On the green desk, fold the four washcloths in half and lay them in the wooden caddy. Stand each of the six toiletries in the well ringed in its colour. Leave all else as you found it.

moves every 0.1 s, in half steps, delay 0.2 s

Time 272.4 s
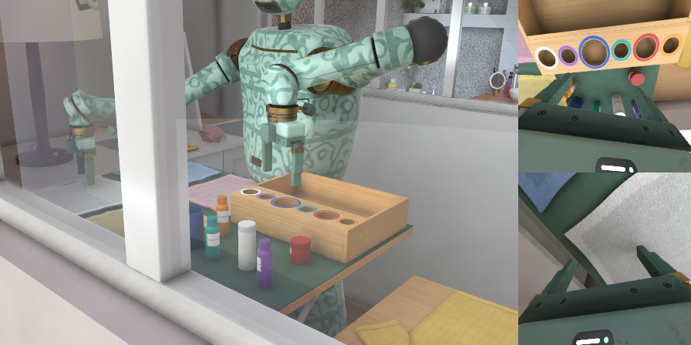C518 R371628627500600500549500413110e421582679 L512595529499600499549500413110e581520521

hold
B495500500
B482500500
L504498502 B466500500
B454500500
B452500500
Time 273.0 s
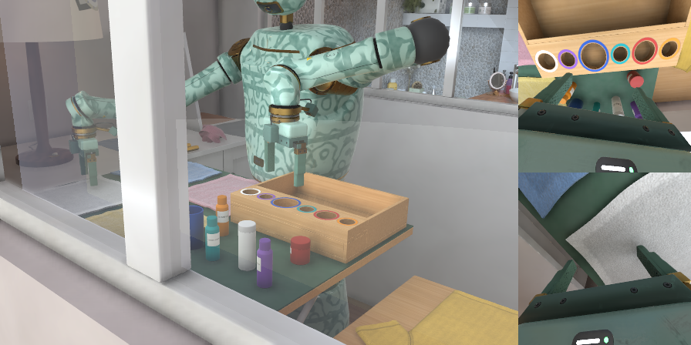C518 R374629629500600500549500413110e424582681 L515595531500600500549500413110e584520522

R501498502 B457500500
B471500500
B487501501
B492504509
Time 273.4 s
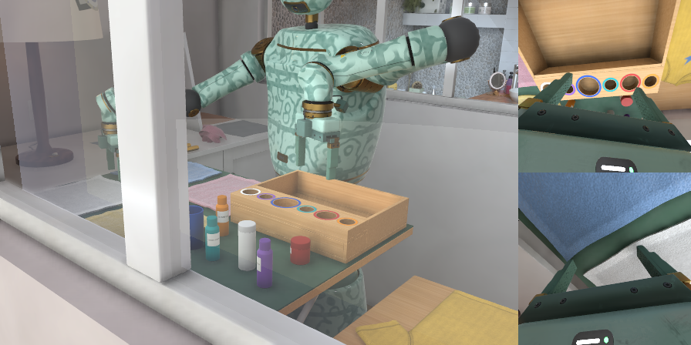C518 R392628639500600500549500413110e440582690 L533595541499600499549500413110e601520532

B485508523
B474513538
B465517550
B460520558
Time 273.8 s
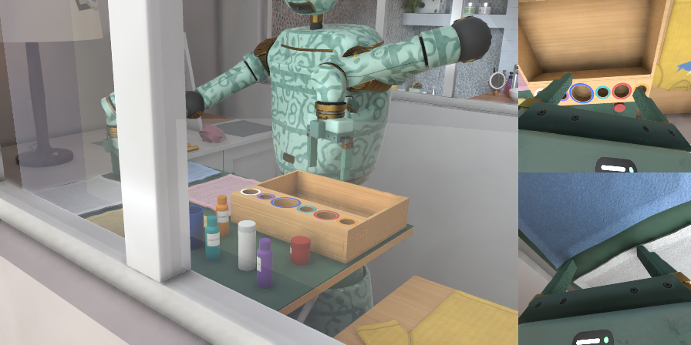C518 R398629632501600500553500415110e445582688 L543595541500600499553499415110e610520535

B458521561
B459520560
B463518553
B470515542
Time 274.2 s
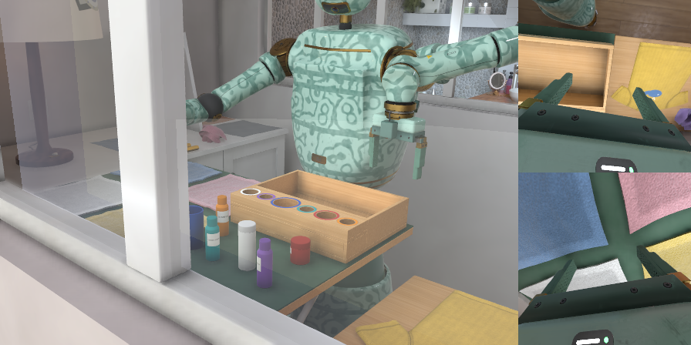C518 R425629608500600500566500425110e460582672 L583595543500600499567500426110e648520547

B480511529
B491505513
hold
hold
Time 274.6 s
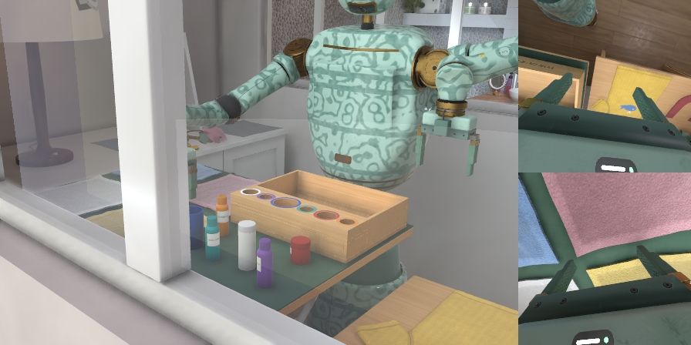C518 R445628595499600500574500433110e474582661 L609595548499600499575500434110e676520562

hold
hold
hold
hold
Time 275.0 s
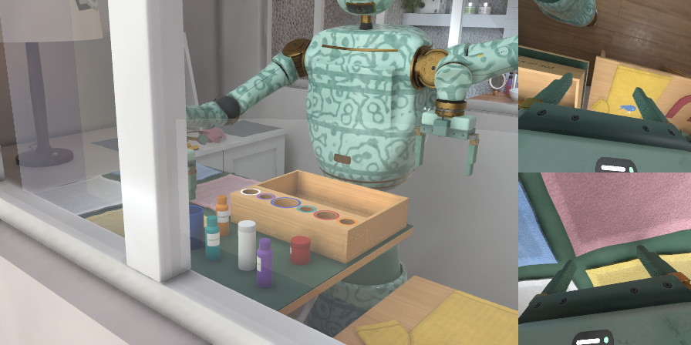C518 R444628595500600500574500433110e474582661 L608595548500600499575500433110e677520562

hold
hold
hold
hold
L500500500501498502500
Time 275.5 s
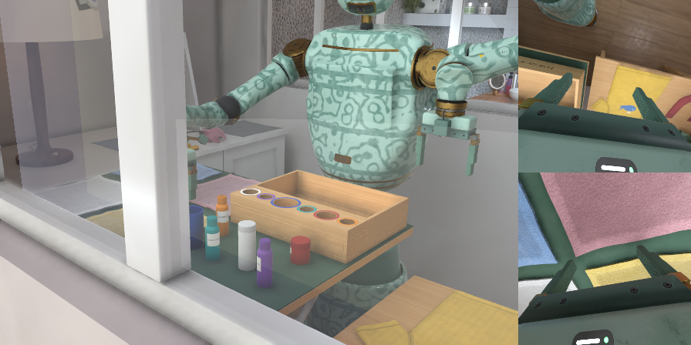C518 R444628595500600500574500433110e474582661 L609595548500600499575500433110e677520562

L497502500503498503500e507518499
L494504500505496506500e514534498
L492508499506494508500e512544495
L484510500508496509500e512554492
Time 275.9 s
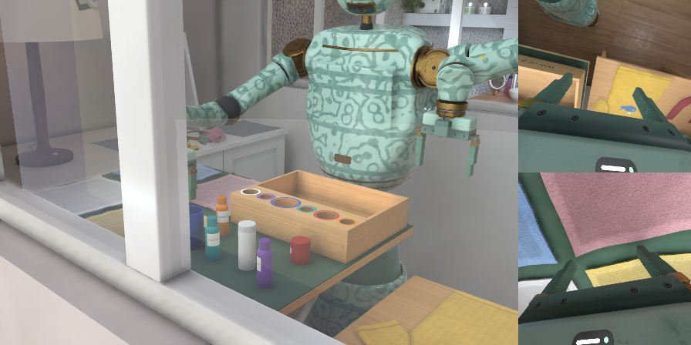C518 R444628595500600500574500433110e474582661 L608595548498600501575502434110e677521562

L476512502510498512500e507566489
L465512506512500514500e500574484
L454514508513504512500e485580476
L444512508512508511500e469580463
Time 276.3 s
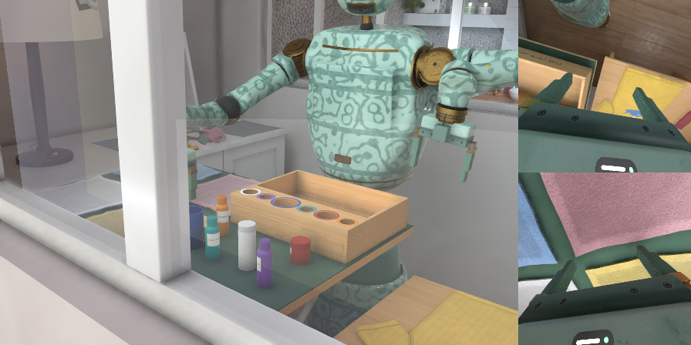C518 R444628595500600500574500433110e474582661 L604598548490599508577513437110e680533561

L434508514511514509500e456576461
L425500516506520508500e438562455
L422496516504524505500e426550453
L419488516500528503500e415532452
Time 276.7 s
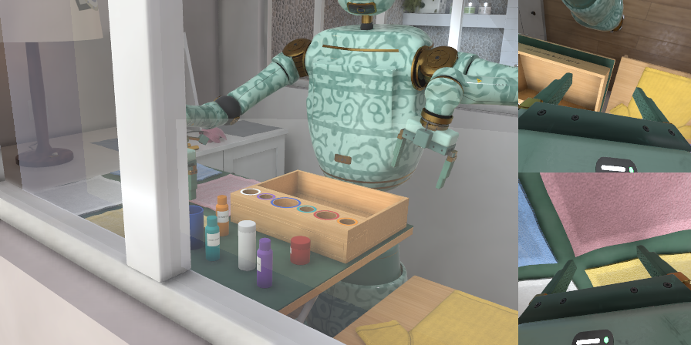C518 R444628595500600500574500433110e474582661 L591600550484597517570524433110e673549554

L422482516494532500500e407514453
L428478514489532496500e406496457
L434476512486530493500e408480463
L442472509484526493500e413472471
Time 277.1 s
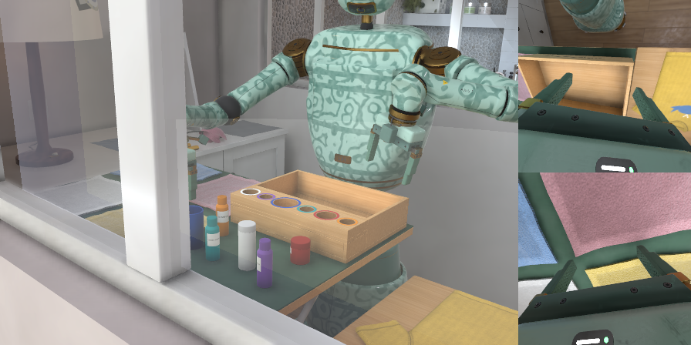C518 R444628595500600500574500433110e474582661 L575597554487597519554523419110e655557544

L453472506481524493500e425470480
L463474503481520493500e433468486
L472478500484516493500e450468490
L480484501488512495500e464474494
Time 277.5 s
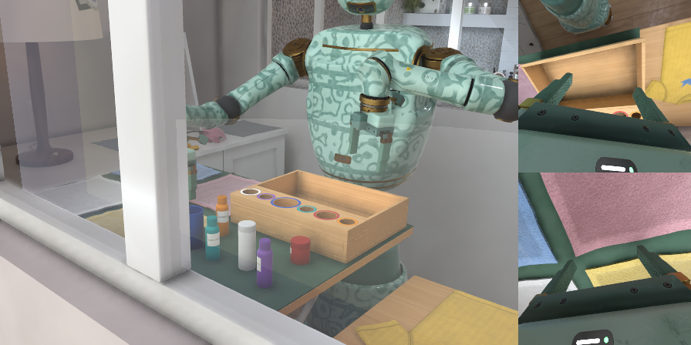C518 R444628595500600500574500433110e474582661 L563592555496600508538509408110e637552537

L487488500492508496500e479482497
hold
hold
hold
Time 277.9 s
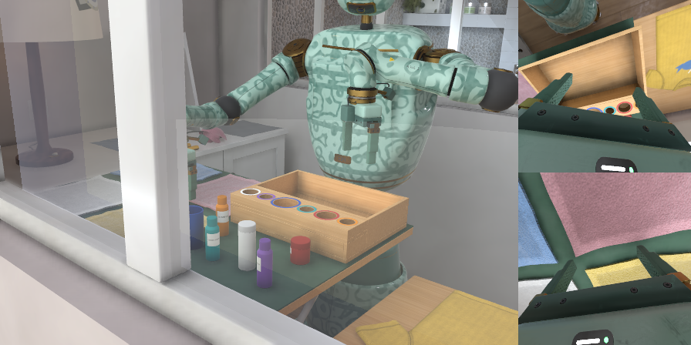C518 R444628595500600500574500433110e474582661 L559589555500600500531500405110e628546536

hold
R501498502500498500497 L498500501500500500497
R502496506500494500500 L488500508500504500500
R503492510500488500495 L476502515500508500495
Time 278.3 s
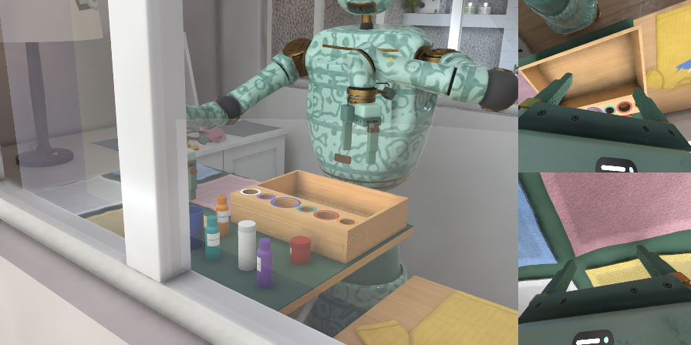C518 R444628595500600500574500433109e474582661 L559589555500600500531500405109e628546536

R504490515500480500500 L464506523500514500500
R507488518500474500493 L456508529500518500494
R507486520500470500500 L449510533501520502500
R509484523500468500493 L443512535501522502492
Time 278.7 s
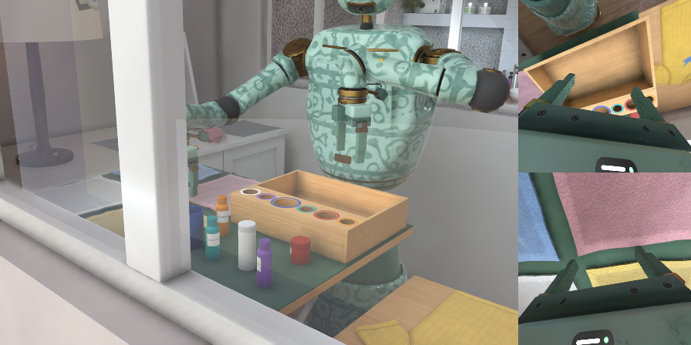C518 R445627597500600500581500442095e474583663 L553590558500600500524500403096e622547536

R511484525502466499500 L437514537498524501500
R512486527502462499493 L434516540498526501493e425524516
R513488528500460500500 L433516541501526502500
R515490527499462498494 L434516540501526502494
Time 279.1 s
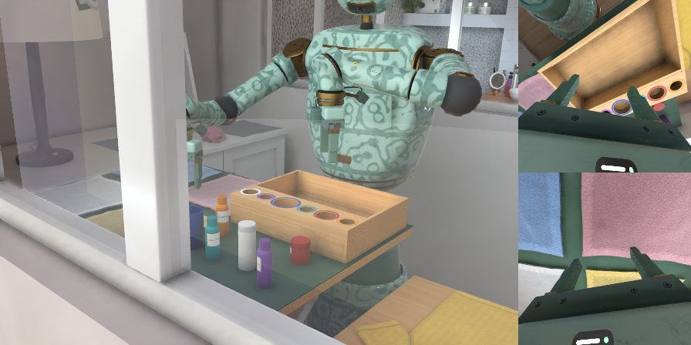C518 R447624602500600500593500463081e472584668 L540593566500600500507500400081e608549538

R515492527502464499500 L437514537500526503500
R516494528502464499494 L439516539500528503494
R518496527500464500500 L440518538500528503500e438528535
R517498530500464500493 L439518539498528501493e437528540
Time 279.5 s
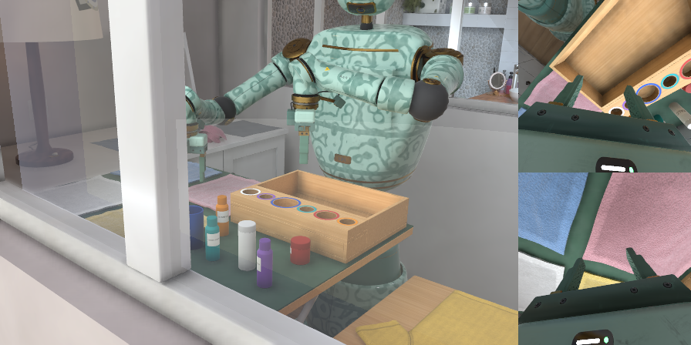C518 R449622608500600500600500490069e470585674 L527596574500600500487500401069e593553543

R521500532500464500500 L437518540500528500500e438526545
R523502533502464499494 L437518543501530502494
R524502532502464499500 L438522542500530503500
R523502530502464499496 L442524536500528503496
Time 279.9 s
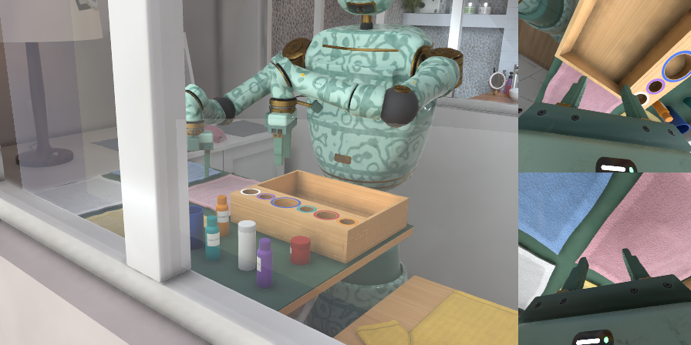C518 R454622614499600500598501517056e469587681 L513600582501600501467501406056e579558551

R520502527500466500500 L454526529500526503500
R518504521499466498500e496500527 L464528523498522501500
R514504517500468500500 L476534515498518501500
R512506514502470499496 L482540510500516503496
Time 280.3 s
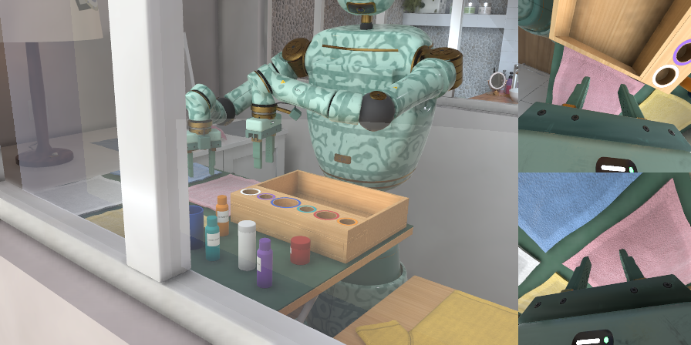C518 R458622620500600500591501542052e469588688 L502606590500600500448501414052e569563562

R510506512502472499500 L487546506500514503500
R509508511500472500500 L490552503500514500500e498542525
R506510510500474500500 L491552505500512500500
R506510508500476500500e499498511 L492548506500510503500
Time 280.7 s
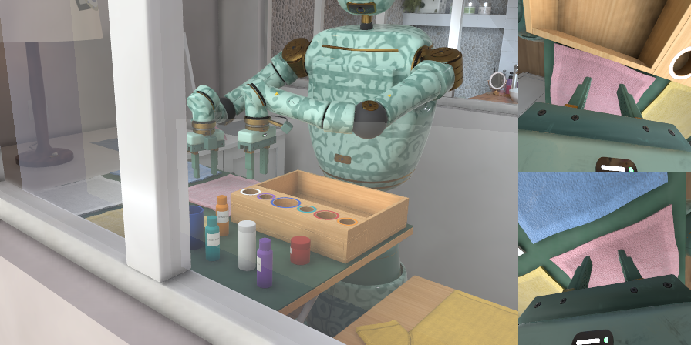C518 R460624623500600500579500561048e469589692 L498615592500600500439500421048e566570567

R505506506500482500500 L495538504500506503500
R504504505500488500497 L498528501500504500497
R503502503500494500497 L498516501500502500497
hold
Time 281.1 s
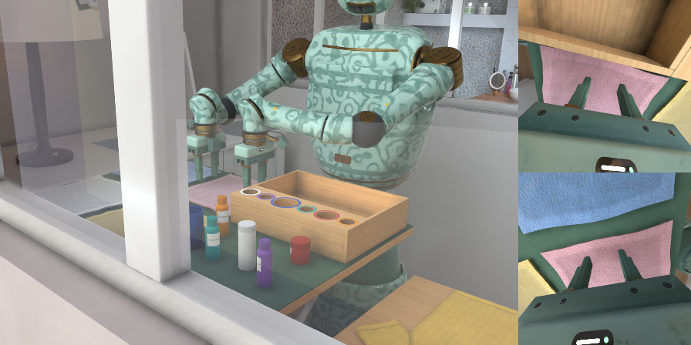C518 R461626624500600500568500573048e470589694 L497625592500600500434500425048e566577572

hold
hold
R500500500
hold
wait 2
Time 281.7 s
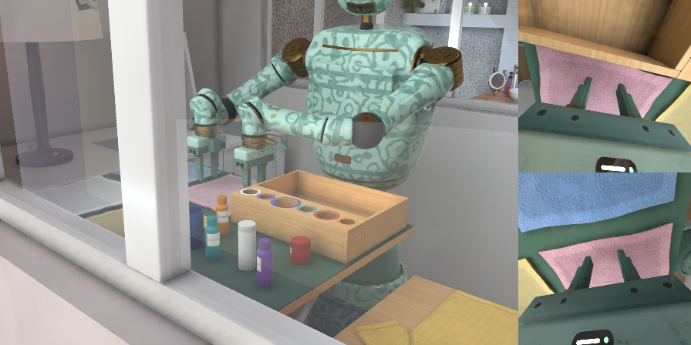C518 R462626624500600500567500574045e470590694 L496626593500600500433500425045e566578573

hold
R500504500 L503504500
R500510500 L502512499
R503516500 L500518500
R502518499 L500520500
R502518499 L503518500
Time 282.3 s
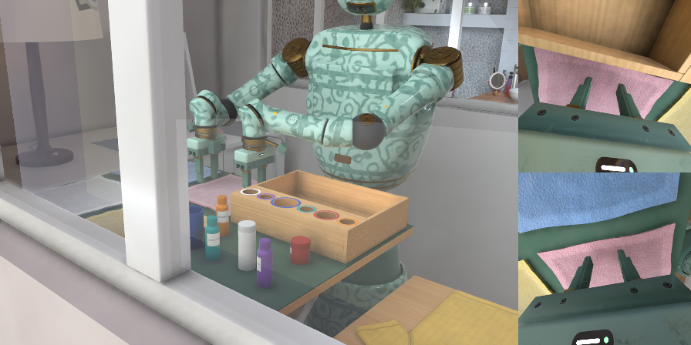C518 R461628624500600500567500574045e470590694 L497628592500600500433500425045e567578573

R500516500 L503516500
R501512502 L500512500
R501508502 L500508500
R500506500 L500506500
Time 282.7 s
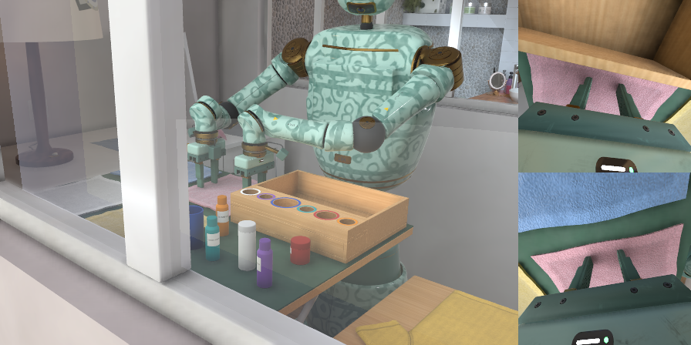C518 R462632624500600500567500574045e472593694 L497632592500600500433500425045e567580574

R500506500 L500508500
R500506500 L500508500
R500508500
L500510500
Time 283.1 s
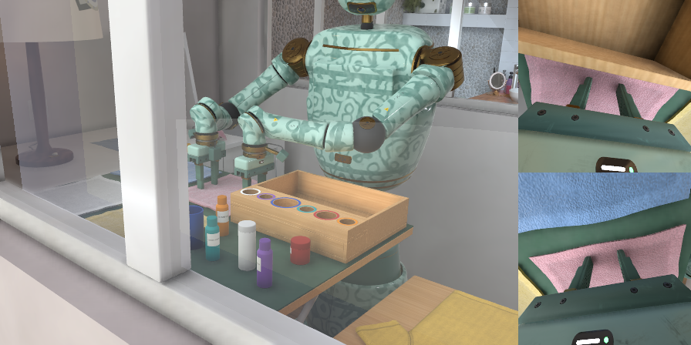C518 R462632624500600500567500574045e473593694 L497632592500600500433500425045e567581574

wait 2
R500506500499498498495 L500508500499502498495
R500506500499498498490 L500506500499502498490
R501506502502500499500 L500506500502500499500
R501506502503500500490 L501508502502500499490
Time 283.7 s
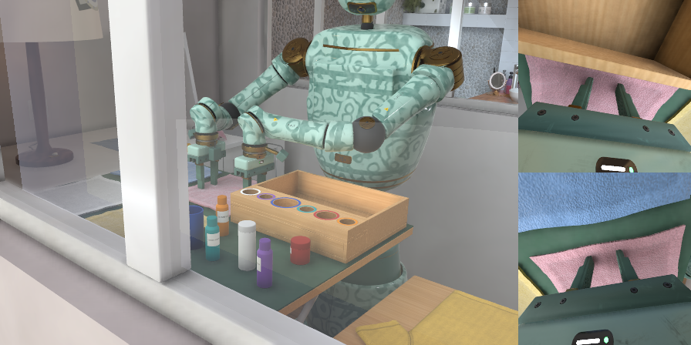C518 R462632624500600499566501575036e473594694 L497632592500600499433499426036e567581574

hold
R500506500500500500495 L501506502500500500495
hold
R500506500500500500492 L500508500502500499492
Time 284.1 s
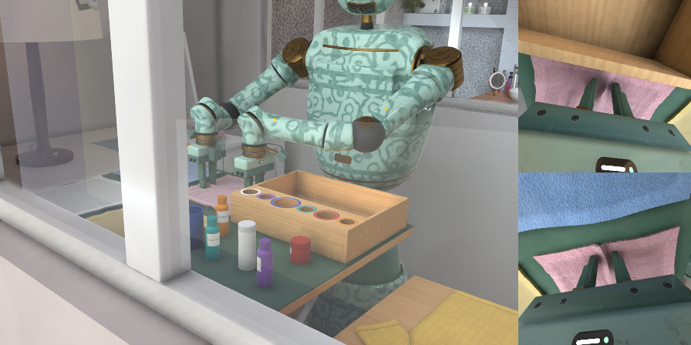C518 R462632624500600500566500575023e473594694 L497632592500600499433500426023e567580574

hold
R501506502502500499494 L500506500500500500493
hold
R500506500500500500495 L501508502500500500496
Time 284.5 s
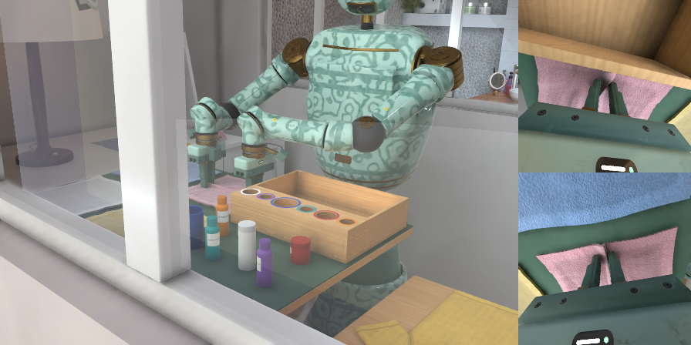C518 R462632624500600499567501575012e473594694 L497632592500600500433500426011e567580575

hold
hold
hold
hold
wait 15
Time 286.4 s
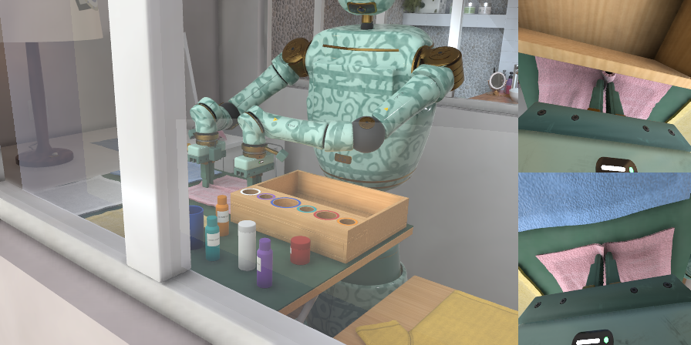C518 R462632624500600500566500575006e473594694 L497632592500600499433499426007e567581574

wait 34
R500500500 L500502500
R500492500 L500494500
R500482500500500500490 L500484500
R500472500 L502474499
R500466500 L503468500
R501464502 L501464502
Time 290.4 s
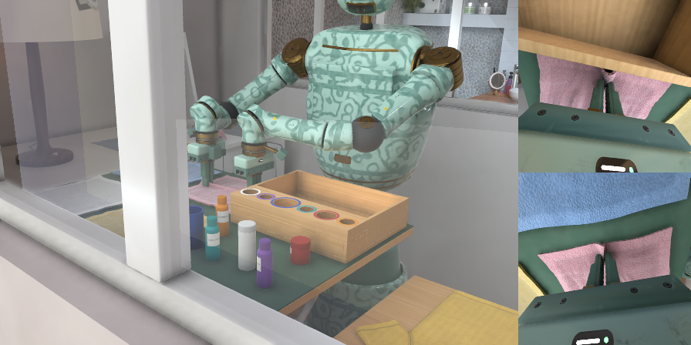C518 R462631624500600500566500575004e472592694 L496631592500600500433500426005e567580574

R500464503e486480496 L500462500
R498460501 L500458500
R500454500 L502454499
R501448502 L502450499
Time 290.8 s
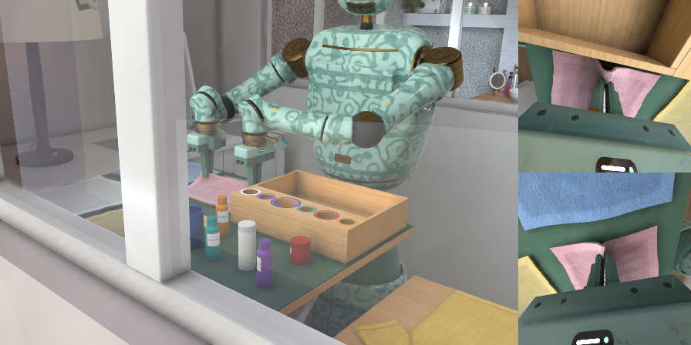C518 R462623624500600500566500575004e468588694 L497623592500600500433500426005e566576572

R501444502 L501444502
R500442500 L501442502
R498442501 L503442500
R498444501 L503446500
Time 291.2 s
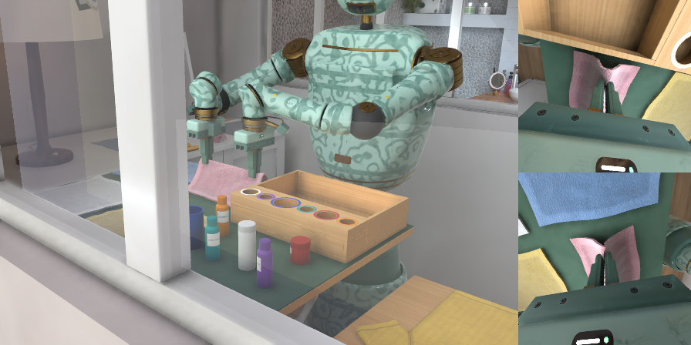C518 R462613624500600499566501575004e464580694 L497613592500600500433500426005e565570569

R500446500 L503448500
R501450502e483446499 L502450499e493468498
R500454503e484446503 L502454499e494472500
R501454502e487452500 L501456502
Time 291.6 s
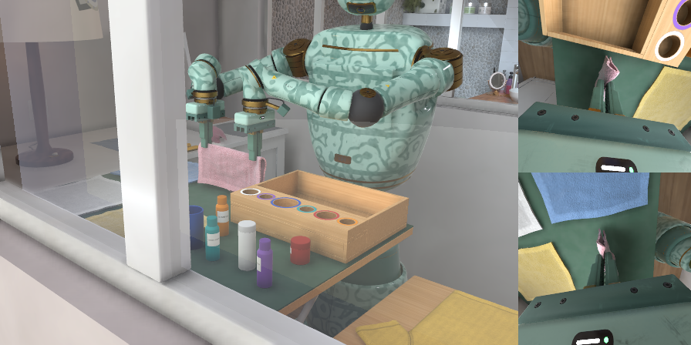C518 R461601624500600499566501575004e460570693 L497601592500600500433500426005e563561567

R503456503e490454501 L503456503
R503456503e491454502 L503454503
R503458503 L505458503
R501464504 L505464503
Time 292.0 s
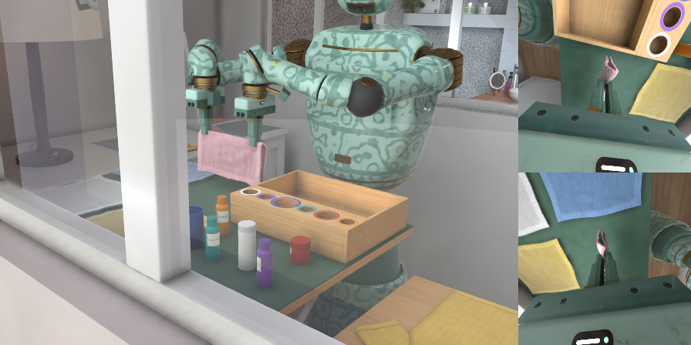C518 R462591625500600499567500575004e457559694 L497591593500600500433500426005e562555567

R501472504 L504472502
R503480503 L501480502
hold
hold
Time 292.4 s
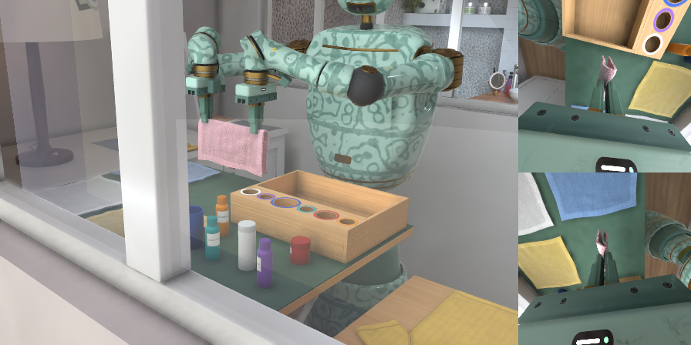C518 R462583625500600499567500575004e456552694 L498583593500600500433500426005e562548566

L503500500
hold
hold
hold
